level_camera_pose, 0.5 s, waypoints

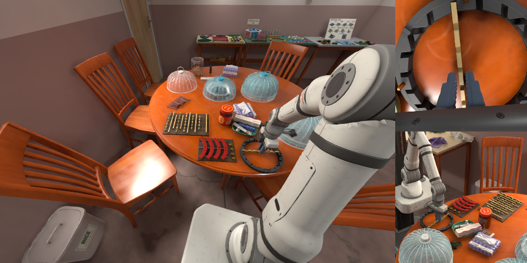R 333 572 402, 0 100 0, -5 0 -100, 13. Camera 597, 0 73 68, 100 0 0
R583643351500600500495500400013

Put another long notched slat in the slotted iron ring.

R578630353500600500501500400013
